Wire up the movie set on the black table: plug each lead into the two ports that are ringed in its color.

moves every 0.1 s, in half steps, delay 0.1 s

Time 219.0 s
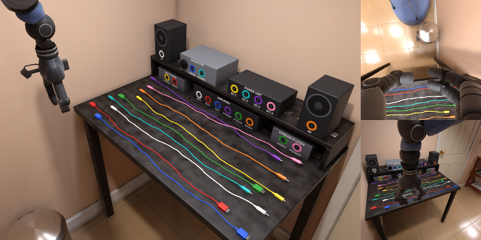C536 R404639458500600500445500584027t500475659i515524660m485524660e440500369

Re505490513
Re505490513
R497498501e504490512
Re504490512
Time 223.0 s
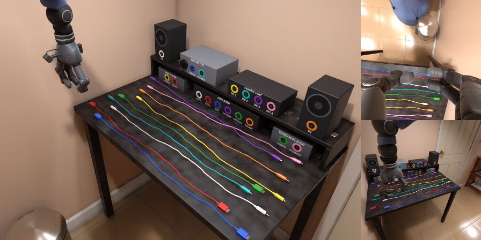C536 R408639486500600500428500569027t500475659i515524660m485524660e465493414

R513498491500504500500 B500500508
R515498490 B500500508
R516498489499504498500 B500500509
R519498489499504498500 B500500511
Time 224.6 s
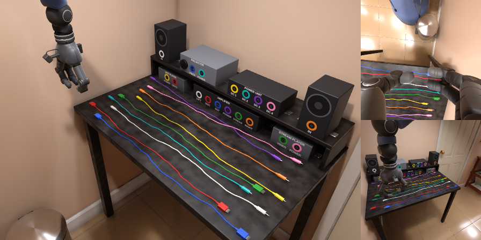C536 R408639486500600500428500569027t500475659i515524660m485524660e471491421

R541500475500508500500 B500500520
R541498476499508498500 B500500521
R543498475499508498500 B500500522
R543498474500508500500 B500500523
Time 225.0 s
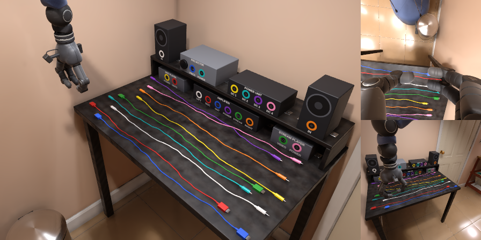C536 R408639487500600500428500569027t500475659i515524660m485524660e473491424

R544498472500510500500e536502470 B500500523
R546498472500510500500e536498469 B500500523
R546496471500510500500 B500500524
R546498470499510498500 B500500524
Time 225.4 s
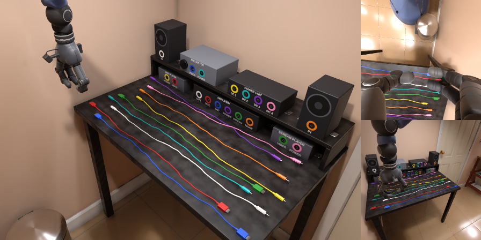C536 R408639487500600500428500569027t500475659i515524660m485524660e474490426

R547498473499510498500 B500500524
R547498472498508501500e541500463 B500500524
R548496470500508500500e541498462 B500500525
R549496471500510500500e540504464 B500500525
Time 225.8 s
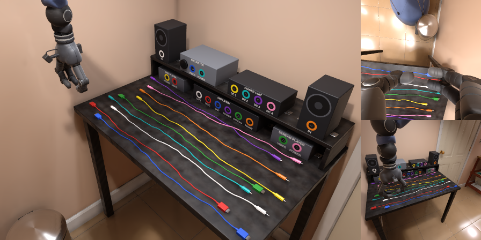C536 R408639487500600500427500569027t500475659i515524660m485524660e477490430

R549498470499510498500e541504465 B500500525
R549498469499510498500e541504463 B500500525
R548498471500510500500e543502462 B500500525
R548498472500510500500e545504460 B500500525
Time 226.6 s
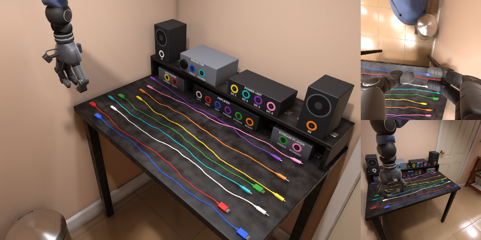C536 R407639487500600500427500569027t500475659i515524660m485524660e481490436

R547498471500508498500e536504465 B500500524
R546498472500508500500e538500461 B500500524
R544496471500510500500 B500500523
R545496474500510498500 B500500523
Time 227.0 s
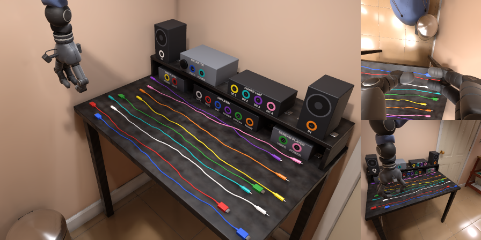C536 R407639487500600500427500569027t500475659i515524660m485524660e482490439

R545498473500508498500 B500500522
R542498474500508500500 B500500521
R542498475500508500500e537504463 B500500521
R541498475500508500500 B500500521
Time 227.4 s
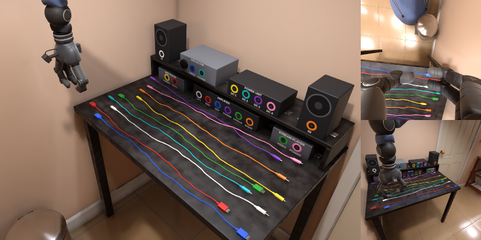C536 R407639487500600500427500568027t500475659i515524660m485524660e483491441

R539496476500508498500 B500500520
R537496475498508498500 B500500520
R536496478500508500500 B500500519
R534498480500508500500e534506466 B500500518
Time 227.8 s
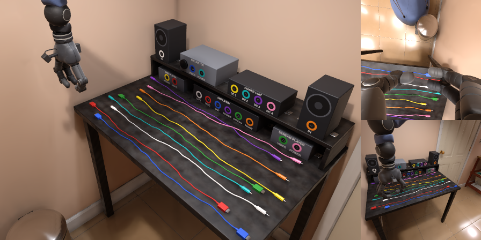C536 R407639487500600500427500568027t500475659i515524660m485524660e484491443

R534498479500506500500e526506470 B500500517
R531498479500506500500e527506471 B500500516
R529496479500506500500 B500500515
R529496482500506498500 B500500515
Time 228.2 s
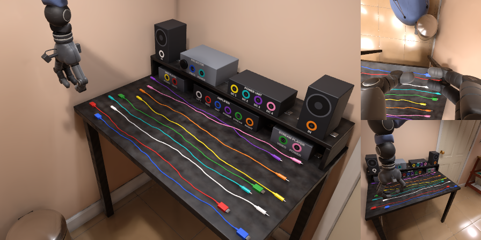C536 R406639487500600500427500568027t500475659i515524660m485524660e485492444

R527498482500506498500 B500500514
R523498484500504500500 B500500513
R523498486500504500500 B500500512
R521498486500504500500 B500500511
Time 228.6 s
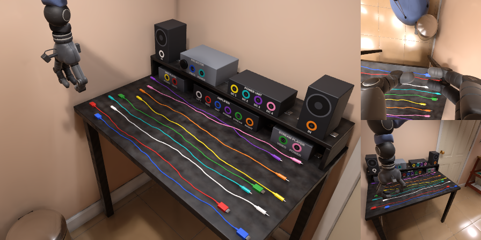C536 R406639487500600500427500568027t500475659i515524660m485524660e487494445

R518496486500504500500 B500500510
R516496488500504498500 B500500509
R515496490500504498500 B500500508
R513498492 B500500507
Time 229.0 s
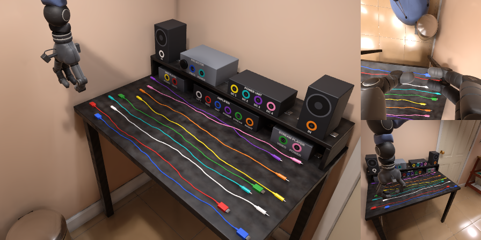C536 R406639487500600500427500568027t500475659i515524660m485524660e487495445

R511498491500502500500e512504487 B500500506
R507498491e507500491 B500500505
R505498493500502500500 B500500504
R503496494 B500500503
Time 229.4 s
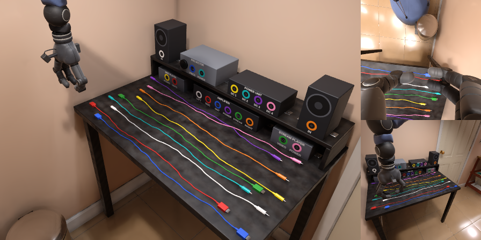C536 R406639487500600500427500568027t500475659i515524660m485524660e487495446

R503496496
hold
hold
hold
E494501
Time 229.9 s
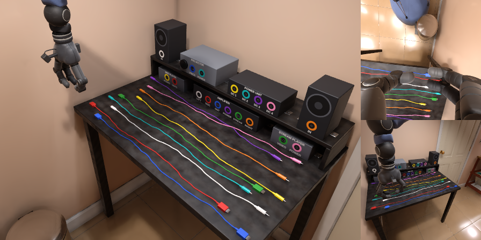C536 R406639487500600500427500568027t500475659i515524660m485524660e487495446

E474506
E443513
E409520
E381526
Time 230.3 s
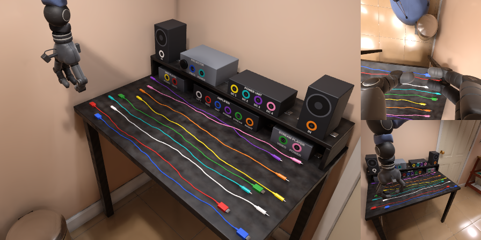C536 R406639487500600500427500568027t500475659i515524660m485524660e487495446

E364530
E360531
E369529
E392524
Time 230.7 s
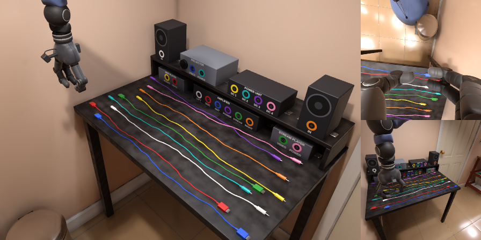C536 R406639487500600500427500568027t500475659i515524660m485524660e487495446

E424517
hold
hold
hold
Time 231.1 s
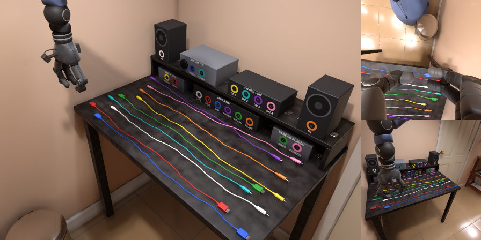C536 R406639487500600500427500568027t500475659i515524660m485524660e487495446

hold
hold
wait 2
R514502486500506500500e529530477
R532506472501512498500e550550456
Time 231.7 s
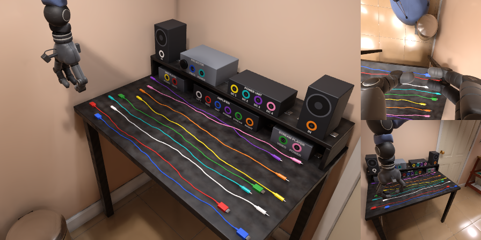C536 R407639487500600500427500568027t500475659i515524660m485524660e487495446

R553512458501518498500
R567514451501524498500
R577518444501528498500
R580518441501530498500
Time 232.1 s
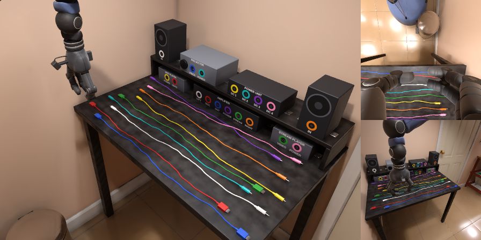C536 R420642478501600501439500579027t500475659i515524660m485524660e500504433

R581518439501530498500e561552390
R581520439501530496500
R578520440501530496500
R577518441500528497500
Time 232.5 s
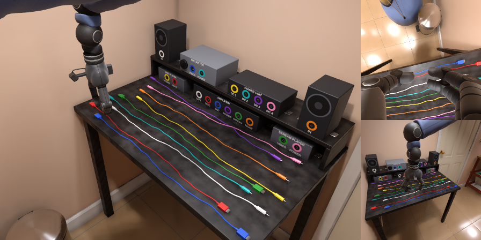C536 R438647466502600501458500591027t500475659i515524660m485524660e514516409

R576518443500526497500
R573518446501526496500
R573516446501528496500e518562384
R579516442501530496500e509556379
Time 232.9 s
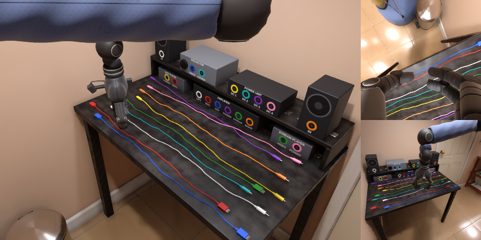C536 R455652454503600501478499597027t500475659i515524660m485524660e522534380

R592520435499534494500e505564361
R590520434500532497500
R584518439500530497500
R583520441499530494500e486540395
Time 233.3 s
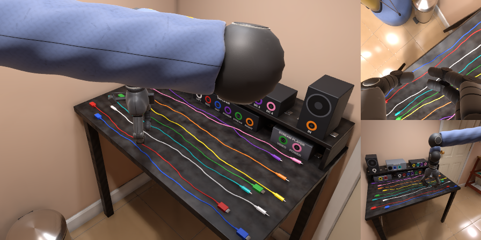C536 R476657439504600500504500600027t500475659i515524660m485524660e522549347

R582520442499530494500e483534402
R582518442498530496500e481528411
R581518439498530496500
R583518440500530497500
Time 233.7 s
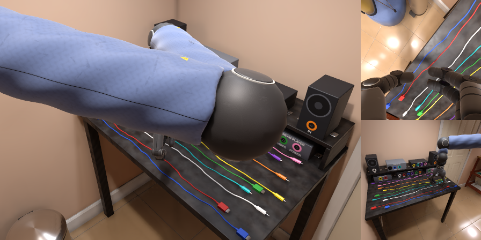C536 R495662426506600498527500596027t500475659i515524660m485524660e518556326

R584518442501530496500e476518427
R583518440499530494500e477518436
R581520442498530496500e479514445
R582520442500530497500e478512450
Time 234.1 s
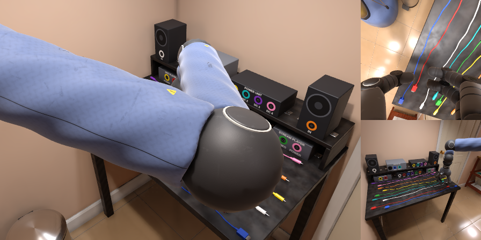C536 R514667413507600496548500587027t500475659i515524660m485524660e513559311

R581518442500530497500e481510457
R580518441498528496500e483510464
R574522449498526496500e493490477
R565526457500524497500e506458492
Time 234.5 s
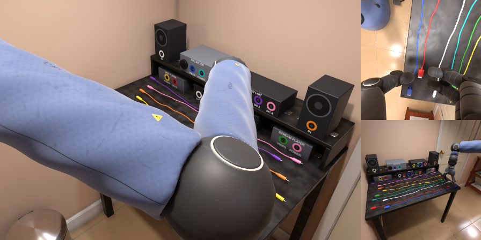C536 R530671401507600494565500576027t500475659i515524660m485524660e509561304

R544524471500516497500e513448506
R521522486500508497500e513464516
R505516497e509484515
hold
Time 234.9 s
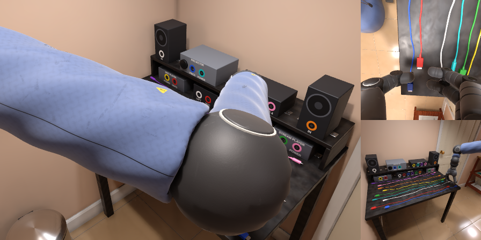C536 R538677396507600493572500569027t500475659i515524660m485524660e511552303

hold
hold
hold
hold
hold
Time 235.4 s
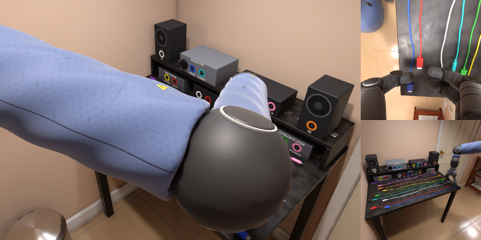C536 R538677396507599493572500569027t500475659i515524660m485524660e511551303

R498498503
R496496505
hold
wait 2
R489512504504500501500e505490509
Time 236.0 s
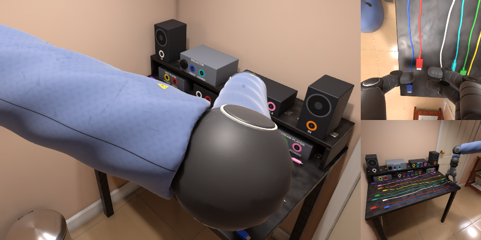C536 R538677396507599493572500569027t500475659i515524660m485524660e511551304

R481528508508500503500e507484511
R477540510511500506500e502500507
R477546510511500506500e495520496
R485538506508500503500
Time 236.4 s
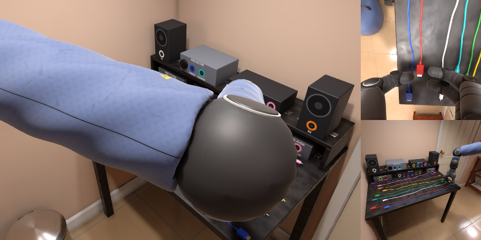C536 R534684398504600498572498569027t500475659i515524660m485524660e511550304

R490524503
R494510501
R497502500503500500500
hold
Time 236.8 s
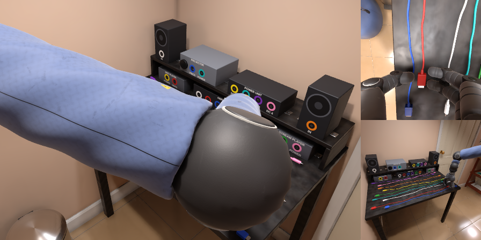C536 R533690399503600500572498569027t500475659i515524660m485524660e511552304

hold
hold
R499500502
R499504502
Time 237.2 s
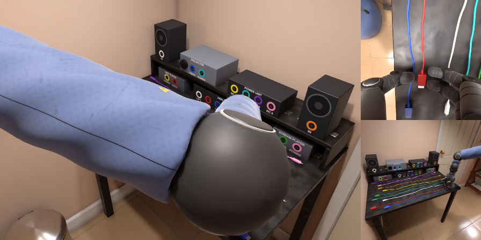C536 R533690399503600501572497569027t500475659i515524660m485524660e511552303

R497506500
R498506499
R499496502
hold
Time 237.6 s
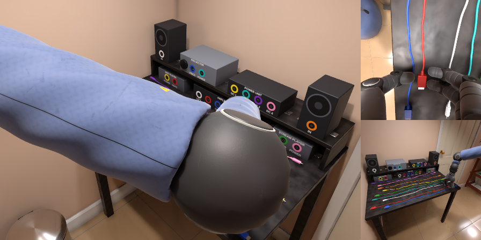C536 R533691399503600501572497569026t500475658i515524660m485524660e511552304

hold
hold
hold
hold
R495502496495500496500
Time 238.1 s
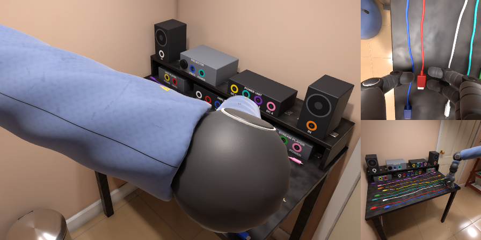C536 R533691399503600501572497569027t500475659i515524660m485524660e511552304

R492506494492500494500
R492504497491500493500
R494502498491500493500
R496500499494500495500
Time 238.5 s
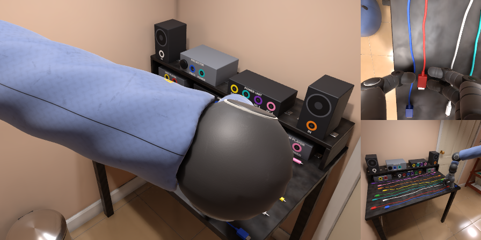C536 R532691398506600497572498569024t500477657i515524660m485524660e513551307

Rt500496503
hold
Rt500495503
R497502498i500499500
Rt500494503
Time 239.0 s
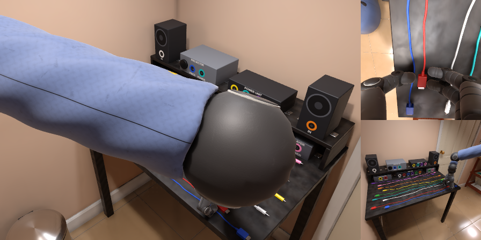C536 R532691399508599494572498569024t500477657i515524660m485524660e514550310

Rt500494504
hold
Rt500494504
hold
Rt500500503i500496500m500495500
Rt500502502i500495500
Rt500503501i500495500m500495499
Rt500502501i500495500m500494500
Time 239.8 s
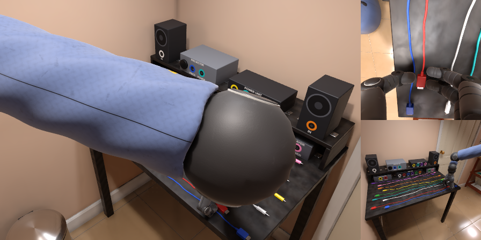C536 R532691398508599494572498569019t500479658i515519660m485520660e514550310

Rt500498501i500495500m500495500
Rt500497501i500495500m500500499
Ri500495500m500501499
Ri500495500
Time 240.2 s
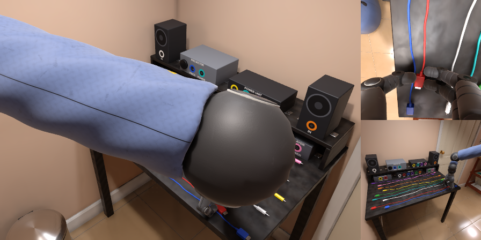C536 R532691398508599494572498569015t500478657i515514660m485517660e514550310

Ri500495500
Ri500495500
Ri500495500
Ri500495500
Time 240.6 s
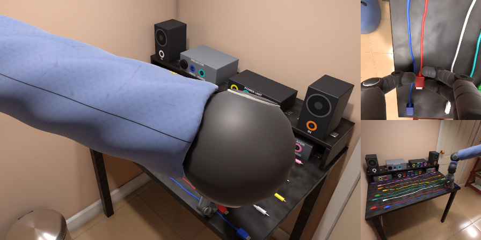C536 R532691398508599494572498569013t500478657i515509660m485518660e514550310

Rt500503501i500498499m500498500
Rt500509497i500494496m500493497
Rt500515494i500489493m500488494
Rt500517492i500487492m500487493
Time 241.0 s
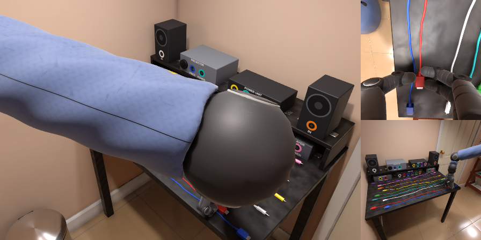C536 R532691398508599494572498569011t500479657i515508660m485517660e514550310

R498500499m500487494
R500494500i500486492
R500488500
R498478499t500516492m500486493
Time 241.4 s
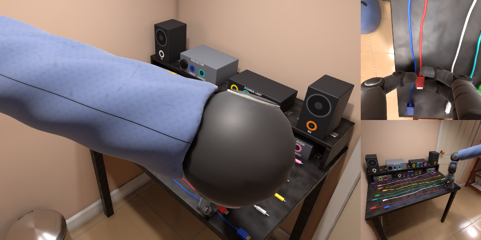C536 R532691398508599494572498569009t500481657i515508660m485517660e514550309

R497468500e498500496
R497468500
R497476500
R497486500
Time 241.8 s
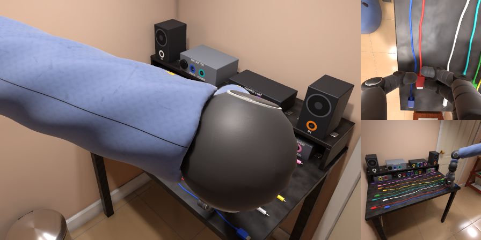C536 R532686398509599494572498569009t500481658i515508661m485517660e513549307

hold
hold
hold
hold
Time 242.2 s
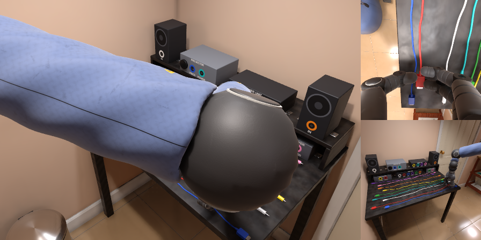C536 R532684398509599494572498569009t500481658i515508661m485517660e513548307

Rt500517491i500484491m500486493
R498498499
hold
hold
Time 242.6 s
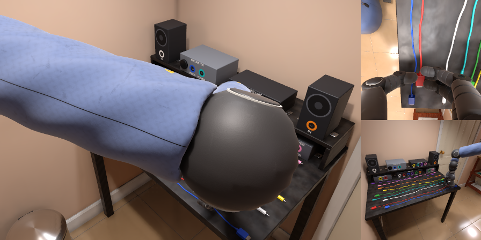C536 R532684398509599494572498569008t500481658i515508662m485516660e513548307

Rt500517490i500483489m500484492
hold
hold
hold
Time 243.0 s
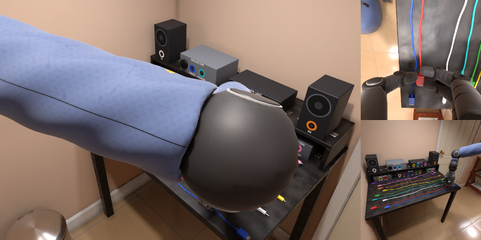C536 R532684398509599494572498569008t500481659i515508662m485516660e513548307

R499508502
R499518502t500517490i500484490m500485493
R499520502t500513493i500487492m500488495
R499516502
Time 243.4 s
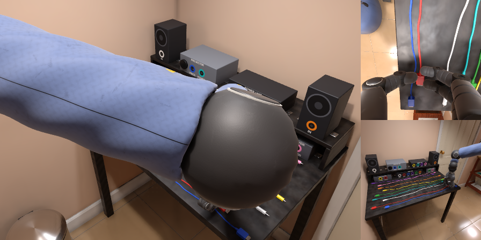C536 R532687398509599494572498569008t500481659i515508662m485516661e513548308

R499512502t500514492i500487492m500488494
R499512502i500486491
R497508500t500515492i500485490m500486493
Rt500517491i500483489m500485493
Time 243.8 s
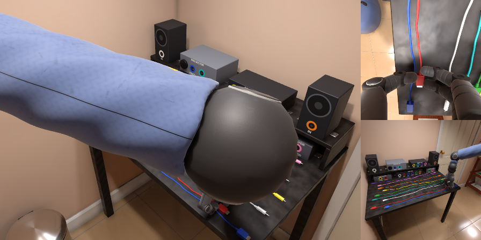C536 R532690399509599494572498569008t500481659i515508663m485516661e514549310

Rt500518490i500482488m500484492
hold
hold
R499498502
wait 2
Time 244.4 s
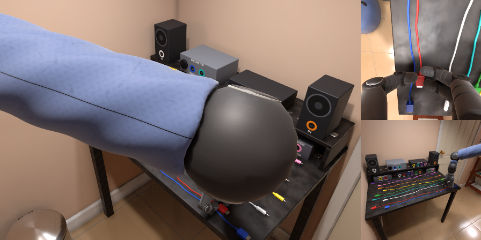C536 R532690399509599494572498569008t500482659i515508664m485516661e514549310

R497498500
R497496500
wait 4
Rt500511493i500491491m500490494
Rt500500498i500506496m500501498
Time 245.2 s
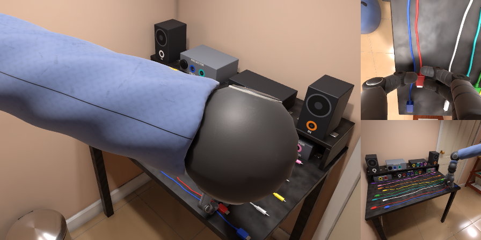C536 R532689399509599494572498569008t500482659i515508664m485516661e514549310

Rt500493500i500516497m500507499
Rt500492501i500516498m500508500
Rt500493501i500511500m500507500
Ri500504500m500503500
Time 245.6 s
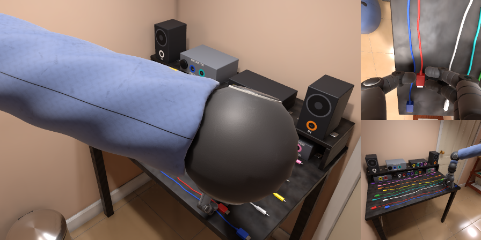C536 R532689399509599494572498569025t500476659i515523660m485523660e514549310

Rt500499500
hold
Rt500501500
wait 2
R498486499
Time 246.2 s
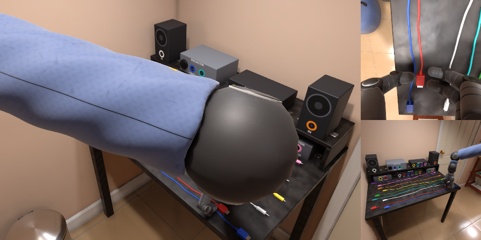C536 R532689399509599494572498569027t500475658i515524660m485524660e514549310

R498472499
R498458499
R498450499e497492490
R498458499e498496493
